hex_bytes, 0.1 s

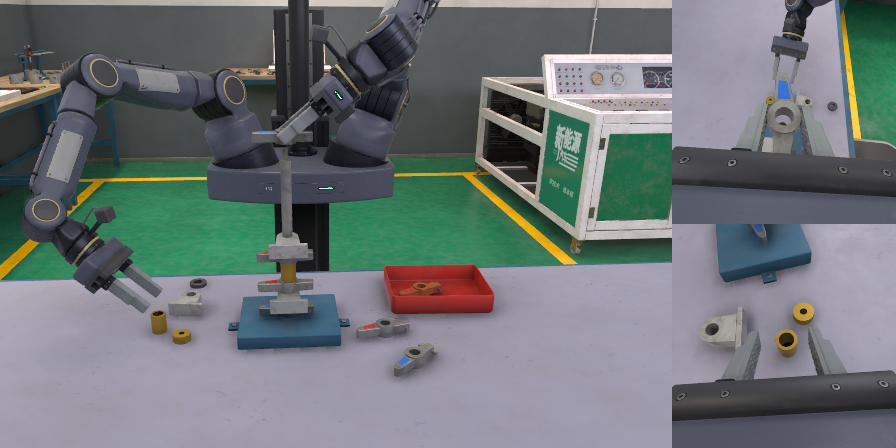R -335 480 965, 77 64 -6, -8 1 -100, 50. L -82 186 983, -76 64 -7, -9 0 100, 33. Base. Camera 548, 0 33 94, 100 0 0

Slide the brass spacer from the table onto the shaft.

7E38008438008008008AA7C87FD839800800800FFB800800800
